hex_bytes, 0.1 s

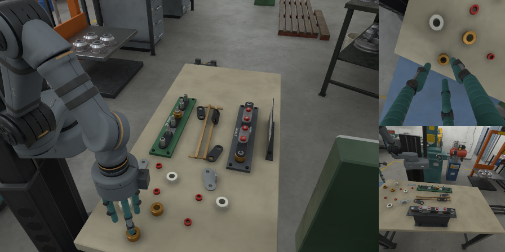R -166 639 419, 0 100 0, 58 0 82, 53. Base. Camera 1581, 0 62 78, 100 1 0

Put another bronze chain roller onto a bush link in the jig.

7FC80E8DE800800800968800800800
